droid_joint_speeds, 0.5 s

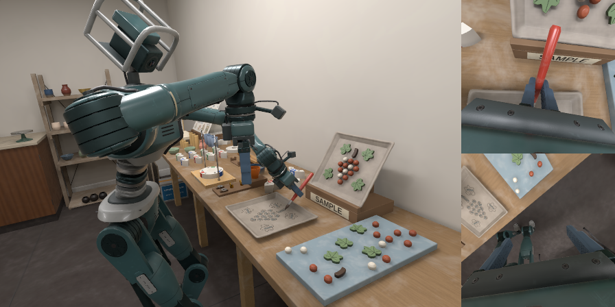R joints 117 73 -102 120 -76 98 -132, 364 -314 312, 0 0 -100, 0 -100 0, 110. L joints 74 15 -104 80 37 -71 99, 578 64 66, 59 16 -79, 27 -96 1, 13. Torso joints 433. Base. Camera 348 -926 528, -2 96 -27, 100 0 -8

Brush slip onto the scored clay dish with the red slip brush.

[0.00, 0.00, 0.00, 0.00, 0.00, 0.00, 0.00, 0.00, 0.16, 0.15, 0.08, 0.34, 0.19, -0.20, -0.02, 1.00, -0.002, 0.000, 0.000, 0.000]
